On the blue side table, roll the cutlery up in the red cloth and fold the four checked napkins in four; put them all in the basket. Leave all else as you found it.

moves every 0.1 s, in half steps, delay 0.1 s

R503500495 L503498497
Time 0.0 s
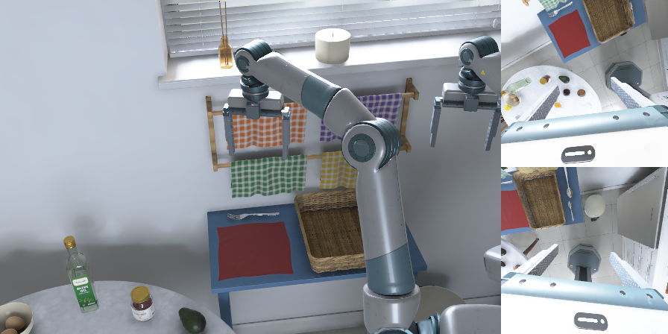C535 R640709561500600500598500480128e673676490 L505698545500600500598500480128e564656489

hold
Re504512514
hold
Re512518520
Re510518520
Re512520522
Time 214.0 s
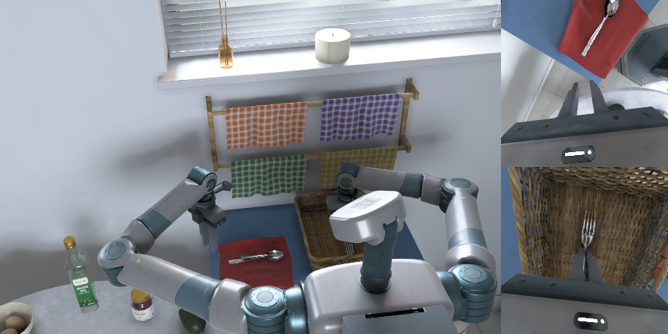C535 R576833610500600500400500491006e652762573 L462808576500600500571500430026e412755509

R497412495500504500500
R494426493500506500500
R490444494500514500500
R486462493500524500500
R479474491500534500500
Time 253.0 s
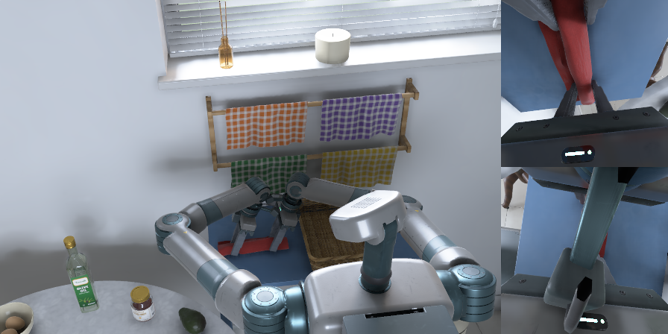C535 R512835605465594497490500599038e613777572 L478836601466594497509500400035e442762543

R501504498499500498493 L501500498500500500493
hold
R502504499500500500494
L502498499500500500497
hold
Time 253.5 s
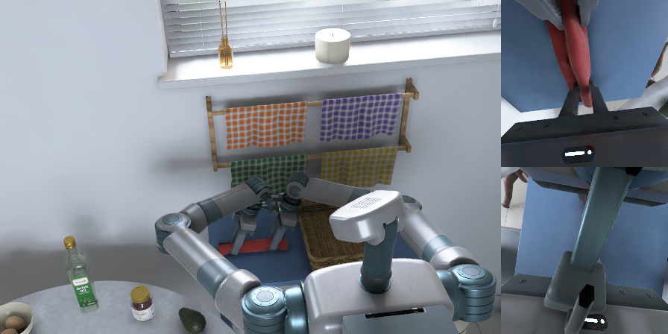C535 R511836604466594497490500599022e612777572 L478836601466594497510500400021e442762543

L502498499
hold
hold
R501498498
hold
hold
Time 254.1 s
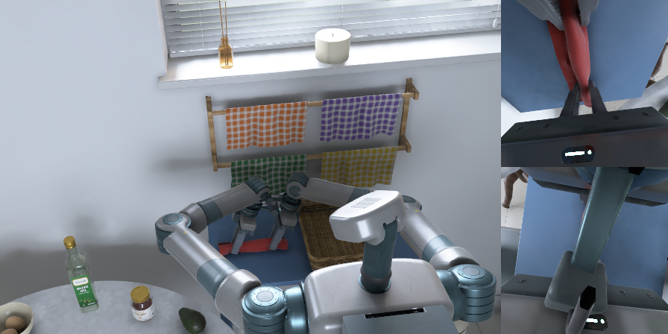C535 R511836604466594497490500599022e612777572 L478836601466594497510500400021e442762543

hold
hold
R502498499500500500493 L501498498500500500493
R502502499
R502504499500500500493 L501498498501500502500
L502498499501500502494
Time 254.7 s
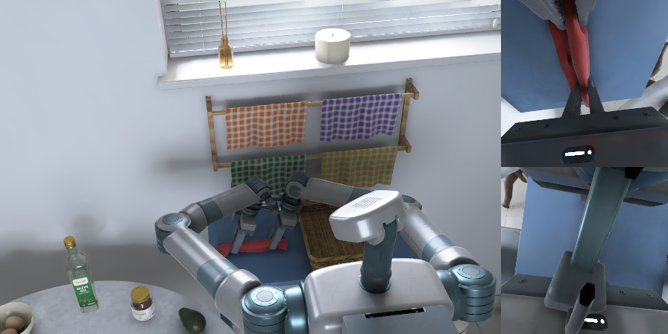C535 R511835605466594497490500600017e612777573 L478836601466594497510500400016e442762543

R504504499500500500493
R501504498500500500504
R501504498 L502498499
L502498499502498499495
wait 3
R501498498 L502492499
R501490498498500501500 L502486499
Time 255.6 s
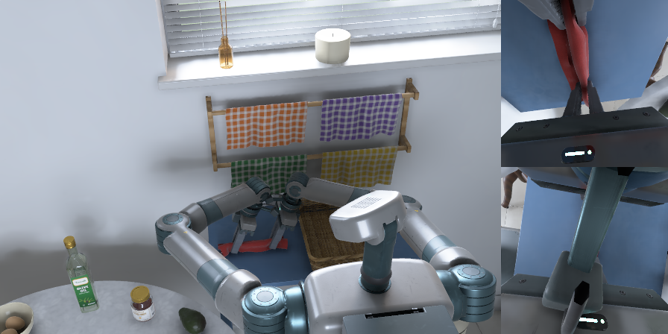C535 R512836605466594497490499600017e612777572 L478836601466594497509500400014e442762543

R501480498 L502476499
R501470498 L502468499
R501464496 L501464498500498500504
R501462496 L501462498
R501464496 L501462498
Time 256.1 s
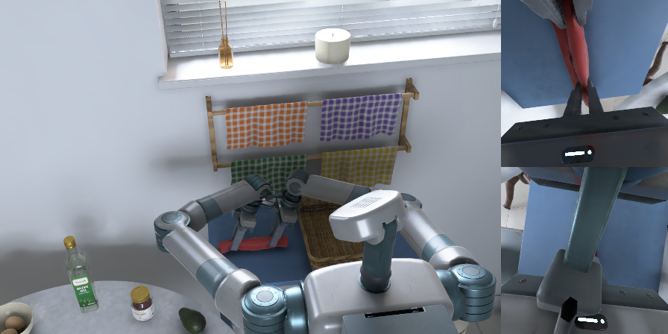C535 R512831605466594497490500600017e612774573 L478831601466594497510500400014e442759543

R501464498 L502464499
R501470498 L502470499e506478507
R501478498 L502478499e503478503
R501486498 L502486499e505484505
Le505492505
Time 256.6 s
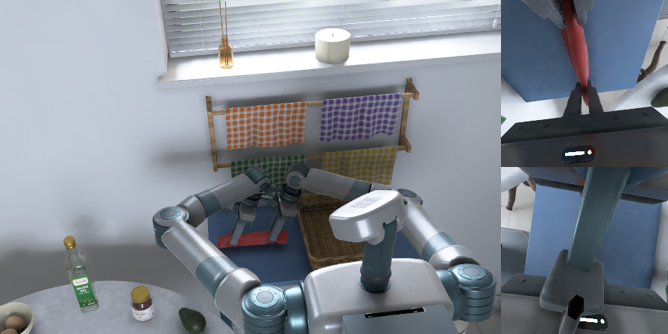C535 R511825605466594496490500600017e612771574 L478825602466594497510500400014e442755543

hold
hold
hold
hold
hold
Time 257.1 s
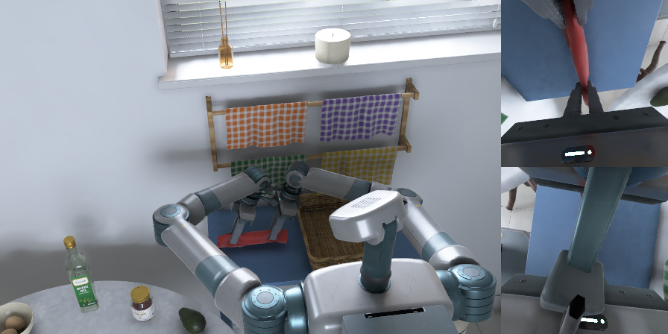C535 R512825605466594496490500600017e612771574 L478825601466594496510500400014e442754543

hold
R503486495 L503484497
R504474493500502500500 L503472495
R506454490 L507452494502500499500e501470502
R509444489500504500500e499484504 L509442494500502500500e503450503
R513434488500504500500e512464507 L513434494500504500500e505442505
R517432485501506502500 L517432495500506500500e512442507
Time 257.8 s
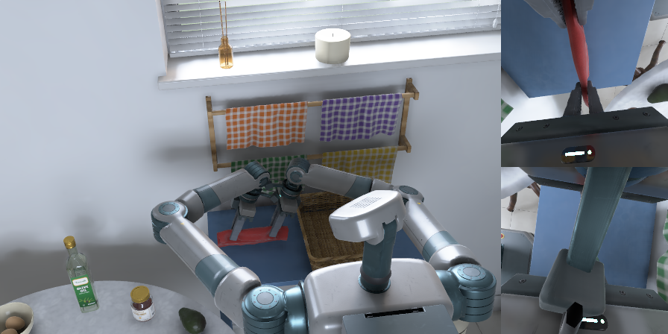C535 R512819604466594497491500600017e613769574 L478819601466594497509500400014e441750543

R521436486500508500500 L520436499500508500500e514444507
R523444485498510501500 L522444498500510500500e517452508
R525460487498512501500 L525458501500512500500e517464508
R527472486500514500500 L528470505500512500500
R534480487500518500500 L536480509500516500500
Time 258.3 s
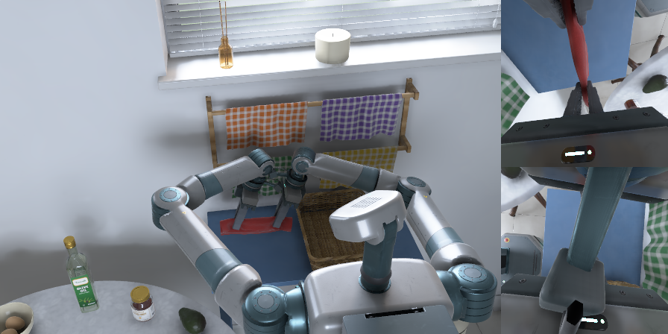C535 R516807601466594499499500600017e619762576 L483807601466594500501500400014e444737544

R542484487500522500500 L543484513500520500500
R550488485498526501500 L554486515502526499500
R555488481498530501500 L561488519502530499500
R561490479500534500500 L568490521502534499500
R563490479500538500500 L575490523500536500500
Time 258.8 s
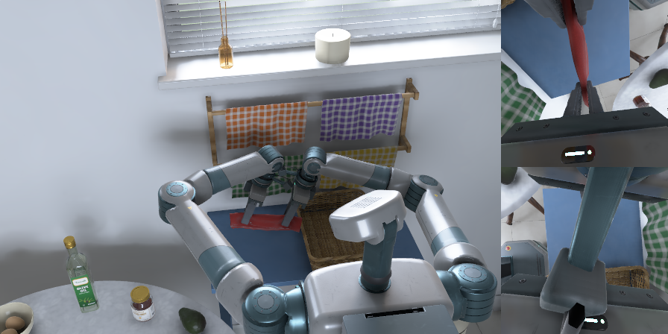C535 R526804599466594506517500599017e630761576 L492804604466594506483500401014e450736547

R567492480500540500500 L580490526500540500500
R567492480500542500500 L584492527500542500500
R567492480500542500500 L586492528502542499504e553494527
R563492481500542500500 L588494526502542499500
R561494481498542501500 L586494527502542499500
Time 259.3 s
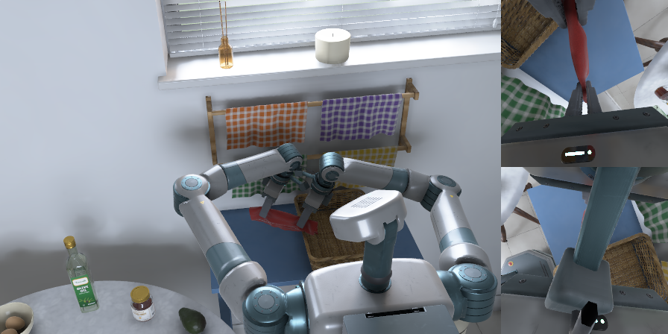C535 R539803595469594516546500589016e642762575 L509803610469594515455500410009e460735553

R558496484498542501500 L585496525502542499500
R554498485498540501500 L581498524502542499500
R548498487499538498500 L579498522502540499500
R544498486499538498500 L576498521502540499500
R542500487499540498500 L578498520500542500500
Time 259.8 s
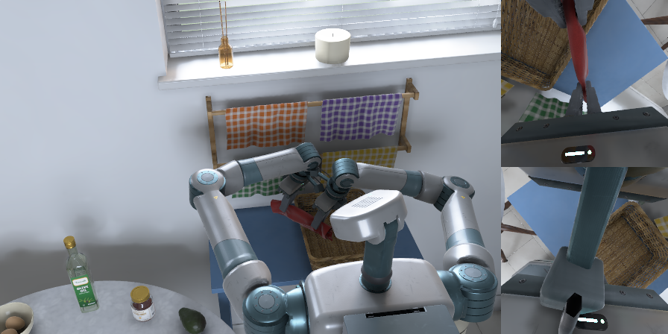C535 R550802592474594523568500573016e649762574 L525802615475594523433500426009e468735557

R541500489500544500504 L578500520500544500500
R539502492500544500500 L580502522500544500500
R536504494500544500500e504496499 L580504522502544499500
R534504495499544498500e506494500 L580504520502544499500
R532504497500544500500e506482500 L579504518502544499500
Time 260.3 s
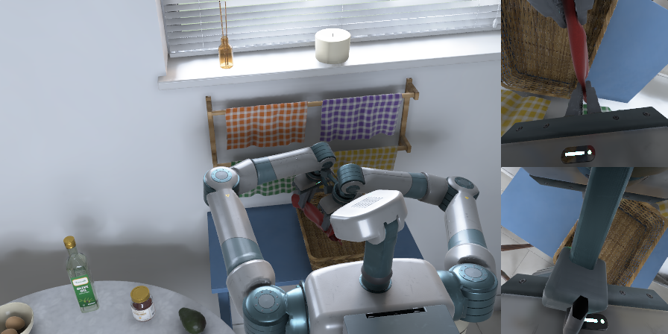C535 R559803590484594531589500546016e652761573 L543803620484594530412500453008e480736561

R532504497500542500500e506472500 L576506515501540498504
R534508501500536500500e514480498 L572508514501536498500
R532510502500532500500e510492497 L568510513500532500500
R532510504500526500500e515504496 L561508512500526500500
R530512504500520500500 L555512510500520500500
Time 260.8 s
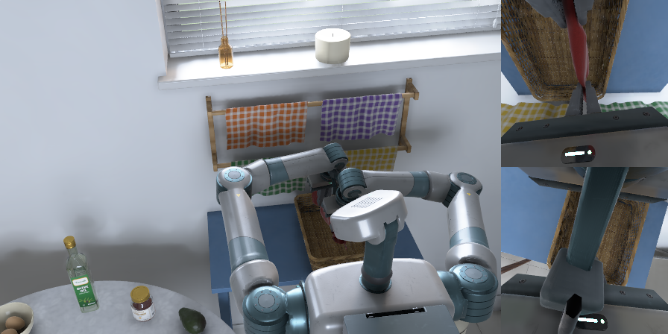C535 R565805591492594534598500522016e653758573 L558805623493594533403501477008e487738562

R531518506499514498500 L546516510502514499500
R529524509499510498500 L540524510502510499500
R528536511 L534536511502506499500
R526546512500506500500 L532548512500506500500
R523550510 L526550512
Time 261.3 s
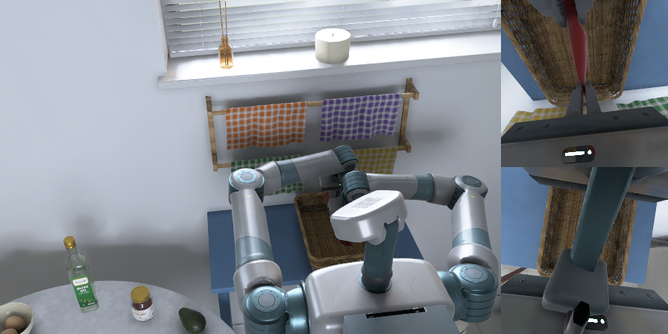C535 R572811593496594534599500511016e659762571 L569810626496594534401500488008e497743564

R520548511 L522548511
R514538507 L515538508
R507530504 L509528504
R504516501 L504516501
hold
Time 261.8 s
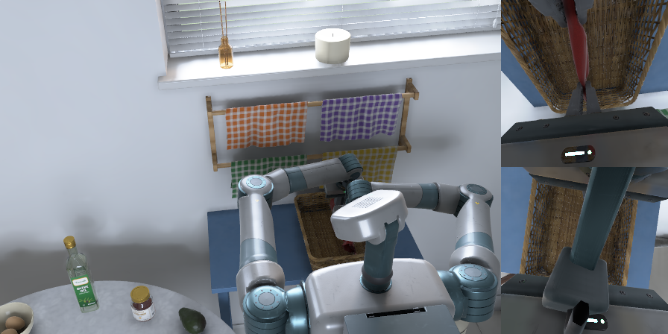C535 R576819595497594534600500510016e662767569 L573819629497594534401500490008e501748565

hold
hold
hold
hold
R495498497 L495498497
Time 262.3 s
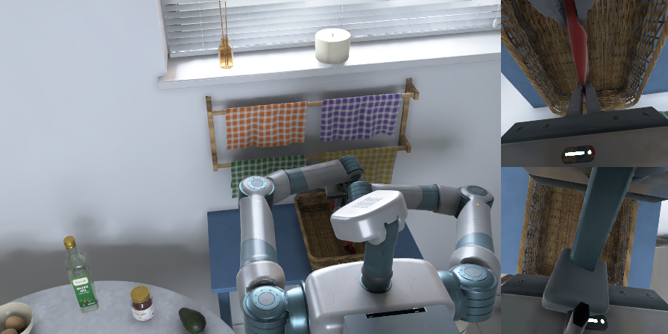C535 R576820595497594534600500510016e662767569 L573820629497594534401500490008e501749565

hold
hold
hold
R498496499 L498496499
hold
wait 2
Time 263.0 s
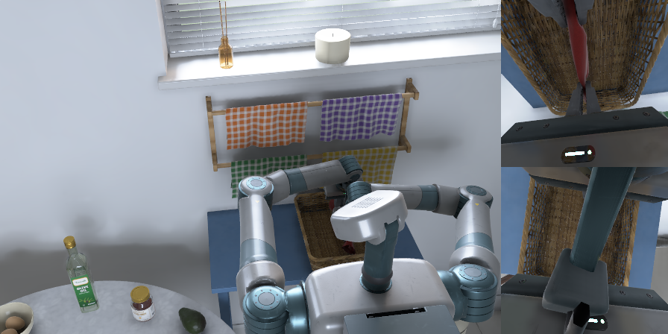C535 R576820595497594534600500510016e662767569 L572820629497594534401500490008e501749565

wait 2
R508500500 L508500500
R519502503502500499500 L517504502
R532508504503502495500 L532508504500502494500
R543512505503500489500 L540512504503502489500
R547516504502500483500 L547516504504500482500
R547518506502500477500e504490501 L547520504504500478500
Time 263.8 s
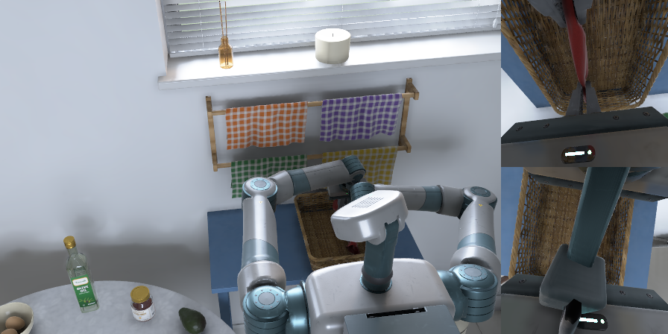C535 R581822596500594535599497510016e665768568 L578822630500594534401504490008e504751565

R545520504501502475500 L547522504504500476500
R542522503503502474500 L542522503503500474500
R535524501502500477500e487494506 L535524501501500475500
R531524500502500477500e484486509 L531524500501500475500
R525520501503500479500e478482510 L525522500503500479500
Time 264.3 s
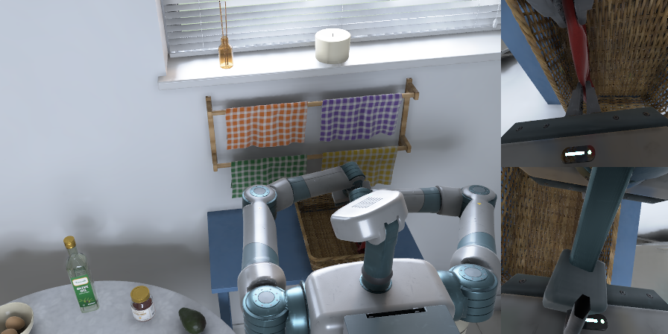C535 R590827597516592536597480509015e664766569 L587827631516592536403521490008e502759564

R519518501503500481500e474482511 L518518499503500481500
R512514499502500483500e474482511 L510516499504500482500
R508512498502500485500e474482511 L506512498502500485500
R504508499e482480509 L504512499
R499506498e489480507
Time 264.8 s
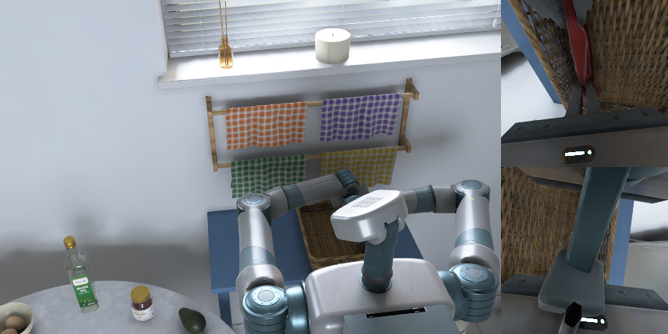C535 R594831598528588538594467509015e659761571 L590831631528588538406533491008e498765563

Re495486503
hold
hold
L499506498
hold
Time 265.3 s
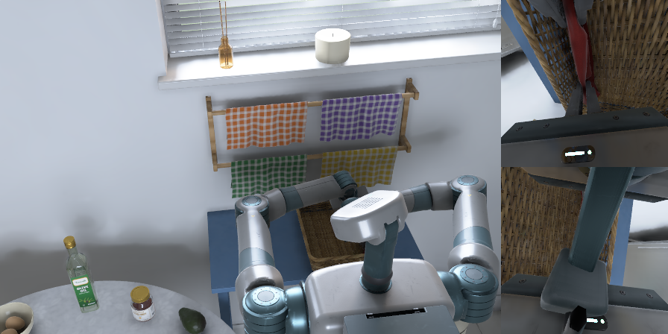C535 R594832598529588538593466509015e658759571 L591831631529588538407534491009e498765563

hold
R499500498500500500510 L499504498498500501510
R498498499 L497504497498500501505
R496496499498500501504 L495502497498500501515
R493492498 L493492496
R493490496498498501508 L491488496500500500510
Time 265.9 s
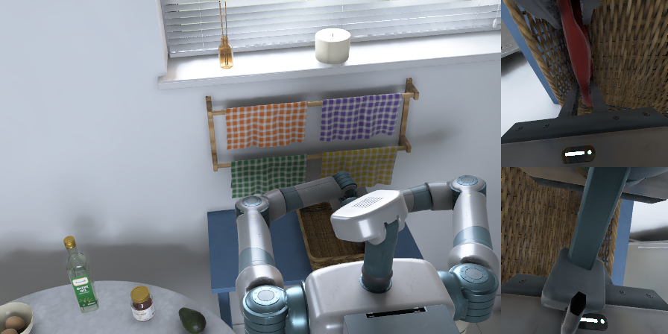C535 R594832598529588537594466509029e658759571 L590832631529588537407534491025e497765563

R491492496 L489490497
R491492498500500500507 L489492499500500500507
R489492499 L489490497
R489488497 L489486497
R486478493e483472507 L488478493
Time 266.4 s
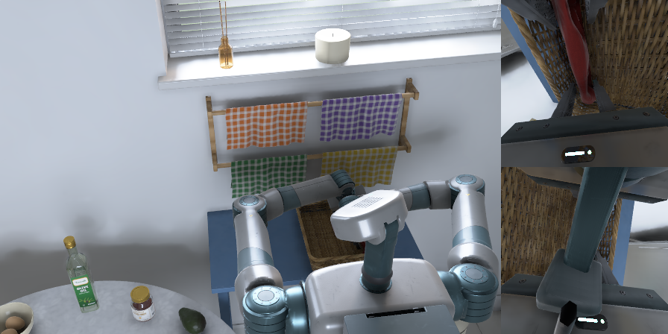C535 R592830598529589537594466509044e656759572 L588830631529588537406534491042e495764563

R485470492e481454507 L485470492500500500504
R482460488e482442509 L484462488
R479454485e479442506 L479454485
R476450480e477436506 L476450480
R473440476e474434505 L470442481
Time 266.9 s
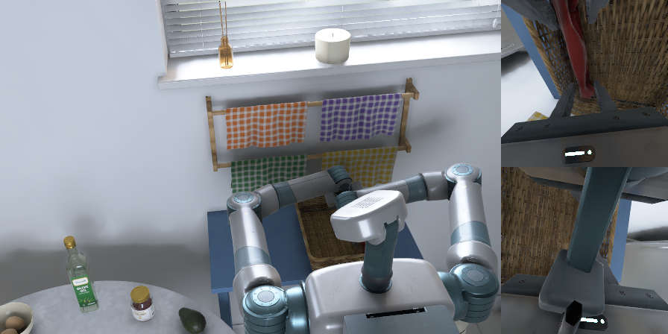C535 R589824596528588537594466509044e653750573 L585824629529588537406534491046e492761563

R471436470e468422503 L465434476
R469432463e463420500 L461432471
R466424459e460412496 L454422469
R466422457e461410492 L452424467
R475442467e471430491 L464442474
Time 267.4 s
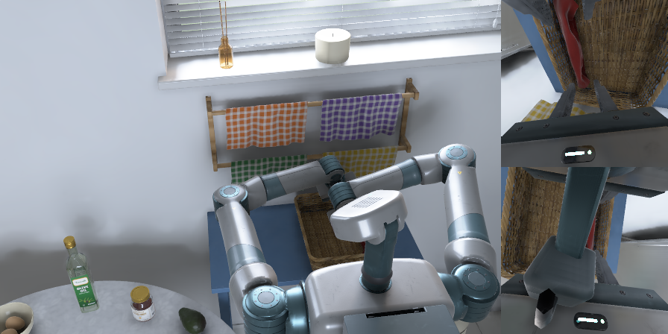C535 R583810589528588537594466509044e646734573 L577810624529588537406534491046e483753562

Re484460494
R498492492
hold
hold
hold
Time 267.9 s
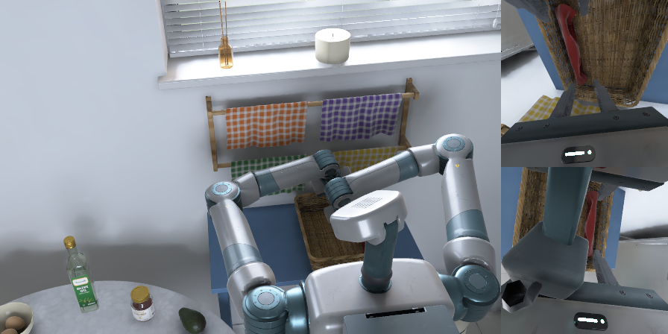C535 R580805586529588537594466509044e642724572 L574805622529588537406534491046e478749561

hold
R499494498501498504500 L487494491496494501500
R502492499502498508500 L473492483490488503500
R504486501501496512500 L453486473485478504500
R504484501502496514500 L441484466481472507497e479476493
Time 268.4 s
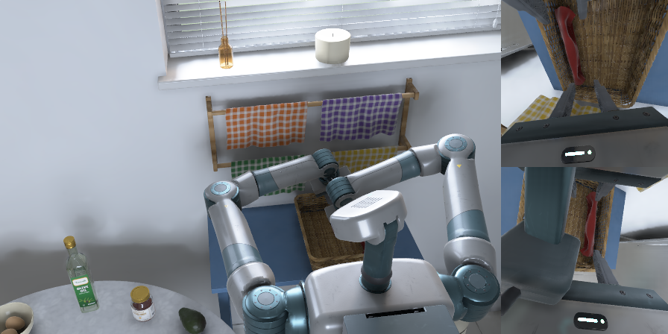C535 R580804586525589538595469510044e645724572 L570804620526590535407533484046e476748560

R504482501502494516500 L434482462477468508500e481468493
R502484501503494518500 L429482461477466508500
R503484503503494518500 L429486461475464509500
R502484506501496518497 L432484464475464509500
R502484506500496516500 L433486466475464509500
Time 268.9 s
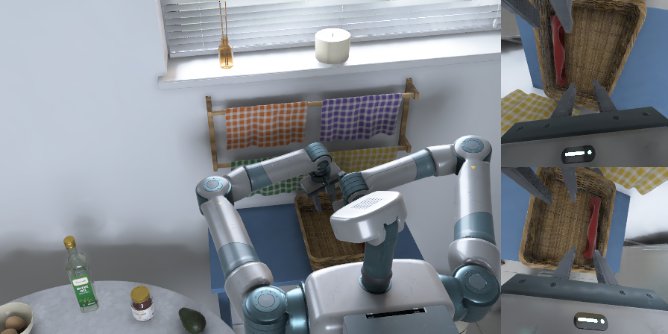C535 R581800587512591540597481513041e656725569 L556801613513596524413523457043e471742558

R499486504502496516500 L431486469477466506497
R500488506502496516500 L432486471477466506497
R500488506503496518500 L433486475477466506500
R500488506503494518500 L434488478475466509500
R500490508503494518500 L437490482477466508500
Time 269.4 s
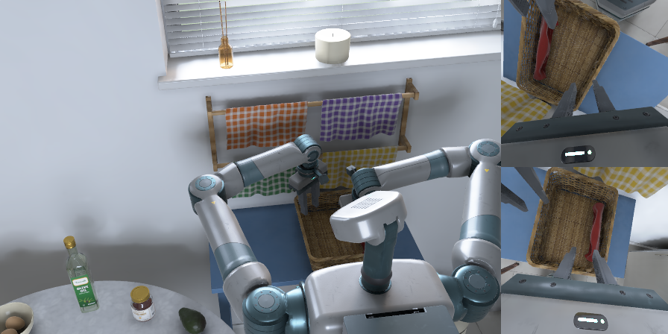C535 R581798589501591541598492516041e663726567 L543798608505599511425511435040e468740557

R500492508504492515500 L436492484480466503500e479494491
R498492509508490512500 L435492489484464496500e462498483
R494492510511486511500 L433494489489464489500
R492492510515484508497 L433494491491464484500
R490492515517484508500 L434494493495464481500
